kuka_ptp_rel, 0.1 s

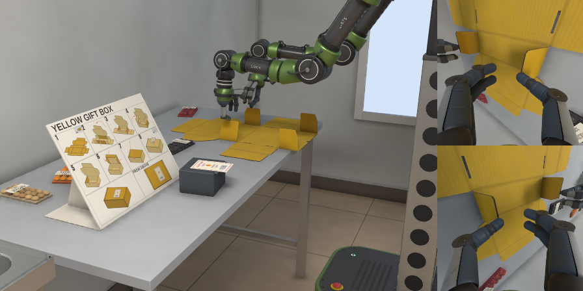R joints -6 25 71 -6 -93 -82, 630 -96 103, 7 57 -82, 1 82 57, 33, tips 0 -19 142, 12 31 147, -12 31 147. L joints -5 24 71 -6 -94 -81, 628 102 103, 8 -56 -82, -2 82 -57, 33, tips 0 19 143, 12 -31 147, -12 -31 147. Torso joints 695. Base. Camera -236 1911 632, 43 -85 -31, -89 -45 0

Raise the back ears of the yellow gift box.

R: PTP_REL {A1 -1.09, A2 0.46, A3 -1.87, A4 -0.04, A5 1.29, A6 1.21}
R: GRIP(44.8)
R: SET_thumb({thumb_x 0.0, thumb_y -3.2, thumb_z 0.3})
L: PTP_REL {A1 -1.00, A2 0.36, A3 -1.72, A4 -0.03, A5 1.25, A6 1.12}
L: GRIP(45.1)
L: SET_thumb({thumb_x 0.0, thumb_y 2.5, thumb_z 0.5})
